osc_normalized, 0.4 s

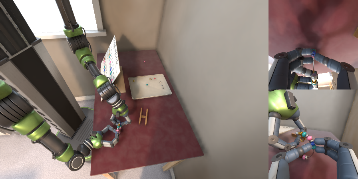R 473 -95 58, 80 60 4, 58 -79 19, 5, tips 0 -11 128, 12 11 130, -12 11 130. L 457 -36 31, 7 -30 -95, 100 9 5, 3, tips 0 11 129, 12 -10 131, -12 -6 129. Base. Camera 625 -303 732, -20 61 -77, 94 35 2

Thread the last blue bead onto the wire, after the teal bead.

[0.000, 0.000, 0.000, 0.000, 0.000, 0.000, 1.00, 0.000, 0.000, 0.000, 0.000, 0.000, 0.000, 0.000, 0.000, 0.000, 0.002, 0.003, -0.001, 0.000, 0.000, 0.000, 1.00, 0.000, 0.000, 0.000, 0.000, 0.000, 0.000, 0.000, 0.000, 0.000, 0.000, 0.000, 0.000]
